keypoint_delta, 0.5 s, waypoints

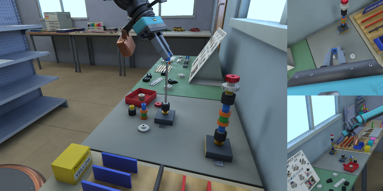R 70 115 536, 51 80 -32, -53 0 -85, 15. Camera 351, -1 43 90, 100 2 0

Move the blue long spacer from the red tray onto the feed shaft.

R500600500496500495502500504
